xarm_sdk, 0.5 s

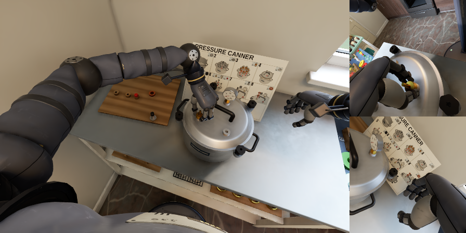R 482 -301 277, 0 0 -100, 96 27 0, 34, tips 16 22 124, 21 71 125, 4 72 125, -13 72 121, -28 74 109. L 485 -10 200, 0 0 -100, 65 76 0, 15, tips 23 -31 124, 23 -62 126, 7 -60 124, -10 -41 57, -21 -41 51. Base. Head 12 57. Camera 120 13 729, 54 11 -84, 20 -98 0
right.set_servo_cartesian([482.3, -301.0, 276.8, -180.0, 0.1, 105.5])
right.set_gripper_position(302)
right.move_thumb(15.5, 22.3, 123.9)
right.move_index(21.4, 71.4, 125.3)
right.move_middle(4.1, 71.6, 125.3)
right.move_ring(-12.6, 71.9, 121.3)
right.move_little(-27.7, 73.8, 109.3)
left.set_servo_cartesian([485.1, -9.9, 200.3, -179.8, 0.1, 139.3])
left.set_gripper_position(137)
left.move_thumb(23.0, -30.7, 123.9)
left.move_index(23.0, -62.0, 125.8)
left.move_middle(6.7, -60.3, 124.3)
left.move_ring(-9.5, -41.1, 56.7)
left.move_little(-21.5, -41.3, 51.1)
base.move(0.0, 0.0, 0.0)
head.move(11.5, 56.8)

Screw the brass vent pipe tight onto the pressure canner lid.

right.set_servo_cartesian([482.0, -300.6, 277.2, -180.0, 0.1, 105.5])
right.set_gripper_position(305)
right.move_thumb(15.5, 22.4, 123.9)
right.move_index(21.5, 72.1, 124.9)
right.move_little(-27.7, 73.5, 108.8)
left.set_servo_cartesian([484.6, -9.3, 200.9, -179.8, 0.1, 137.3])
left.set_gripper_position(0)
left.move_thumb(18.4, -77.0, 96.3)
left.move_index(19.3, -33.8, 112.4)
left.move_middle(5.1, -40.4, 113.3)
left.move_ring(-10.2, -43.6, 55.3)
left.move_little(-21.1, -41.4, 50.9)
base.move(0.1, 0.0, 0.0)
